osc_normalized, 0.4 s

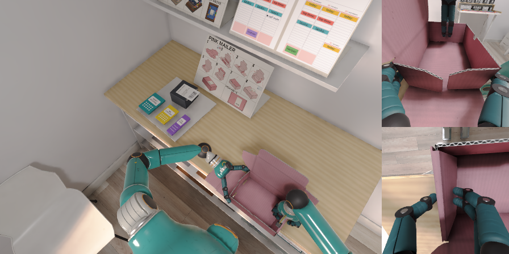R 420 -116 44, -1 -3 -100, 2 100 -3, 28, tips 0 -23 146, 12 22 147, -12 22 147. L 424 100 43, 0 -93 -37, -100 1 0, 126, tips 0 90 136, 12 -86 138, -12 -86 138. Base. Camera 33 -82 1190, 36 42 -84, 66 -75 -9

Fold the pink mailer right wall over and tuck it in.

[0.002, 0.011, -0.053, -0.105, -0.003, 0.001, 0.57, 0.000, 0.000, 0.000, 0.000, 0.000, -0.006, 0.000, -0.004, -0.006, 0.000, 0.000, 0.000, 0.000, 0.000, 0.000, -1.00, 0.000, 0.011, -0.012, 0.000, -0.014, -0.009, 0.000, -0.013, -0.010, 0.000, 0.000, 0.000]
